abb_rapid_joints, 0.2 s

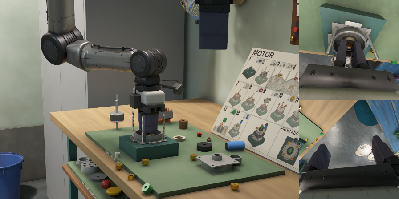R joints 52 61 -60 122 73 -95 55, 419 -300 361, 0 0 -100, 0 -100 0, 94. L joints -12 24 -28 113 15 -91 64, 271 196 82, 0 -1 -100, 51 -86 0, 15. Torso joints 590. Base. Camera 400 -1014 418, -10 97 -21, 99 10 0
T_ROB_R: MoveAbsJ [51.8,61.3,-60.2,122.0,72.7,-95.0,55.2], vmax, fine, tool0;
T_ROB_R: g_MoveTo 94.0;
T_ROB_L: MoveAbsJ [-11.8,23.5,-28.0,112.9,14.6,-90.6,64.2], vmax, fine, tool0;
T_ROB_L: g_MoveTo 15.2;
Set_torso [589.9];
Set_base [0.0,0.0,0.0];

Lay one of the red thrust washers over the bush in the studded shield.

T_ROB_L: MoveAbsJ [-11.8,23.4,-28.1,112.0,14.5,-89.8,64.0], vmax, fine, tool0;
T_ROB_L: g_MoveTo 12.3;
